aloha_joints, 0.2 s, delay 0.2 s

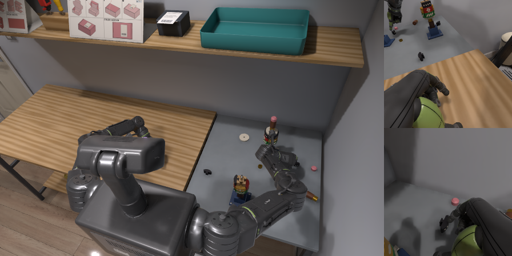R joints 64 36 -90 62 26 -68 149, 649 -380 826, 54 2 -84, 3 -100 0, 38, tips 15 10 125, 15 83 125, 6 43 74, -10 40 66, -21 39 60. L joints 67 42 -91 54 127 -83 -80, 443 268 831, -42 0 -91, -1 100 0, 35, tips 15 -12 124, 15 -81 126, 6 -43 74, -10 -40 66, -21 -39 60. Torso joints 463. Base. Camera -191 -303 1889, 62 31 -72, 34 -93 -11
[1.162, 0.726, -1.581, 0.936, 2.217, -1.455, -1.388, 0.37, 0.015, -0.012, 0.124, 0.015, -0.081, 0.126, 0.006, -0.043, 0.074, -0.010, -0.040, 0.066, -0.021, -0.039, 0.060, 1.120, 0.629, -1.577, 1.083, 0.454, -1.190, 2.603, 0.40, 0.015, 0.010, 0.125, 0.015, 0.083, 0.125, 0.006, 0.043, 0.074, -0.010, 0.040, 0.066, -0.021, 0.039, 0.060, 0.463, 0.000, 0.000, 0.000]

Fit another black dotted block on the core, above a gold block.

[1.162, 0.727, -1.581, 0.938, 2.217, -1.454, -1.388, 0.37, 0.015, -0.012, 0.124, 0.015, -0.082, 0.126, 0.006, -0.043, 0.073, -0.010, -0.040, 0.065, -0.021, -0.039, 0.060, 1.095, 0.552, -1.589, 0.777, 0.498, -1.008, 2.551, 0.41, 0.015, 0.009, 0.125, 0.015, 0.084, 0.125, 0.006, 0.044, 0.074, -0.010, 0.040, 0.066, -0.021, 0.039, 0.060, 0.463, 0.000, 0.000, -0.001]
